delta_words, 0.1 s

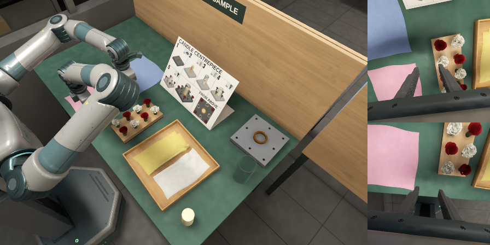R -420 925 650, 1 100 -1, 63 -1 -78, 55. L -260 925 780, 1 100 -1, 63 -1 -77, 56. Base. Camera 1078, 1 84 54, 100 -1 0

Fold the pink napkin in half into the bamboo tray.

R right 0 tipaway 0 L right 0 tipaway 0 B499545500
